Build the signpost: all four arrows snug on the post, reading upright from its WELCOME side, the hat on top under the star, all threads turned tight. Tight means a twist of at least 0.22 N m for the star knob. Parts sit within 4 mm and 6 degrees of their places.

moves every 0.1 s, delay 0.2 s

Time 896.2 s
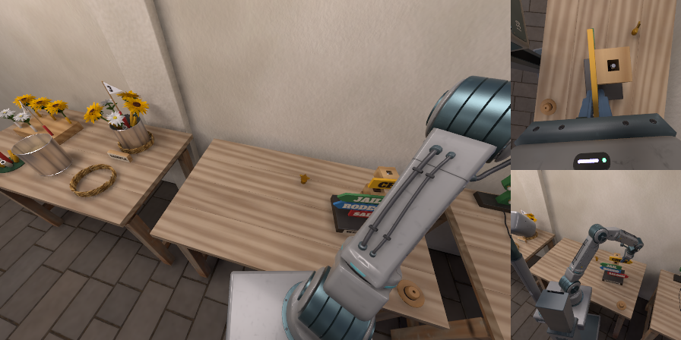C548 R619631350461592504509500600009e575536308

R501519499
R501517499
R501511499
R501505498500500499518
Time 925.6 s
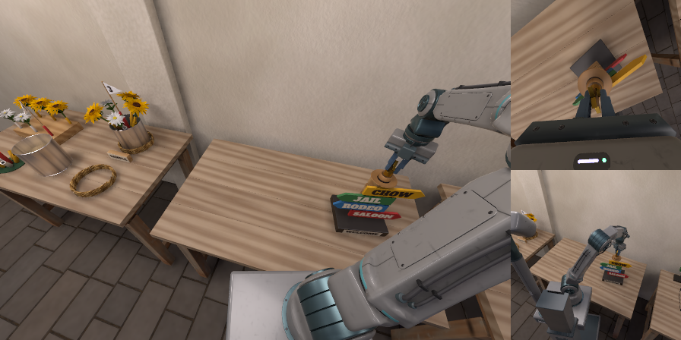C548 R608619359500600500569500427016e578527283

R501500499501566501500
R501500499501565501500e491497505
R501500499501565501500
R501500499501565501500
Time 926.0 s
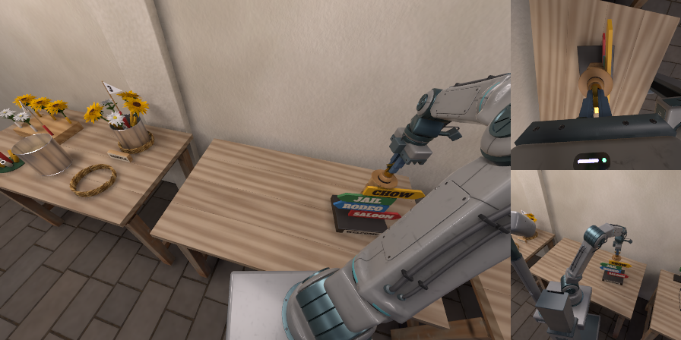C548 R609619359500600499486499401008e573525287

R501500499501565501500
R500500499501565500500
R500500499501566500500
R500500498502566500500
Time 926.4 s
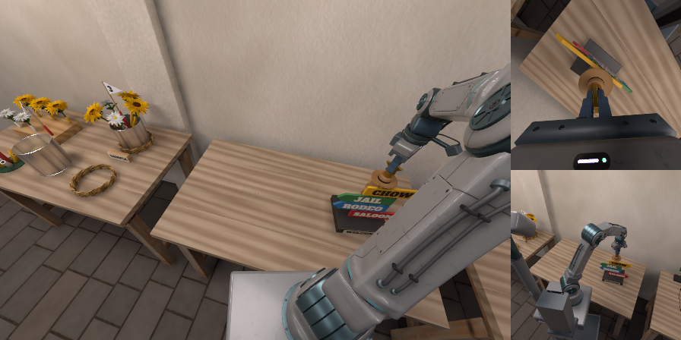C548 R609620359500600499414499449008e569525289

R500500498502565500500
R500500498501565500500e493499502
R500500498501565500500
R500500498501565500500
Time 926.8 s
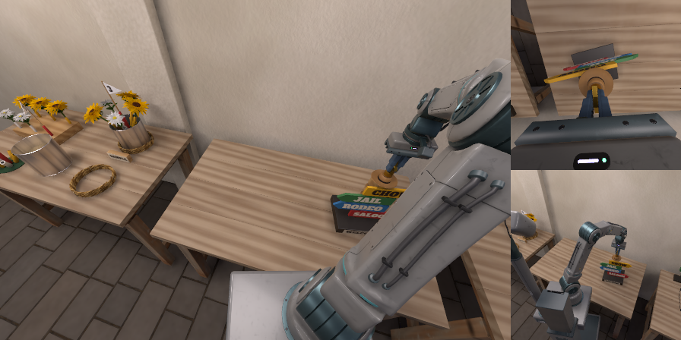C548 R609620359500600500407500536008e565524292

R500500498501565500500
R500500499501565500500
R500500499501565500500
R499500499501565500500
